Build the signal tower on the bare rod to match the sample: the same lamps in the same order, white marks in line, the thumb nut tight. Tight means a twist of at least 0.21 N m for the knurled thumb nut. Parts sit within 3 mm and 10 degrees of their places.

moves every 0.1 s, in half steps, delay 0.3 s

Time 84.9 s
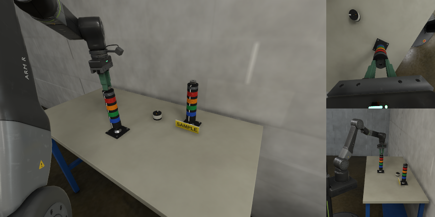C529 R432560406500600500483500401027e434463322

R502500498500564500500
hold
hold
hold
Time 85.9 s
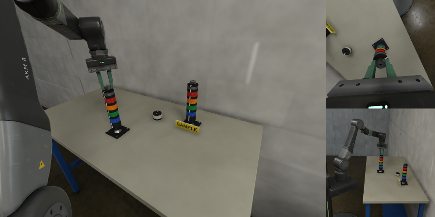C529 R432560406500600500412500452027e434463322

R500498498500476500500
R500498498500432500500
R500498498500402500500
R500498498500394500500
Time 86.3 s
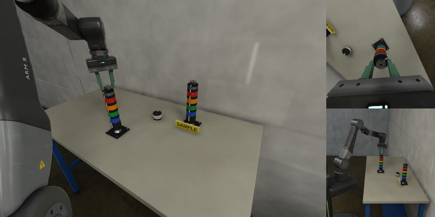C529 R432560406500600500414500450039e435463322

R500498498500392502500
R502498498500392502500
R502498498500392500500
R500498498500392500500
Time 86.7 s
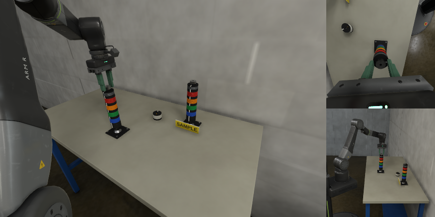C529 R432560406500600500468500405039e434463322

R500500498500392500500
R502500498500392500500
R500498498500392500500
R500498498500392500500
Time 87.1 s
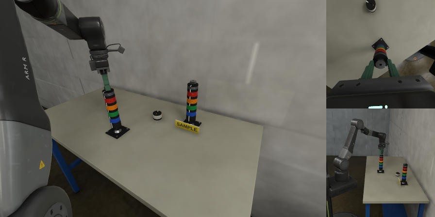C529 R432560406500600500548500412039e435463322

R500498498500392500500
R502498498500392500500
R502498498500392500500
R500498498500392500500
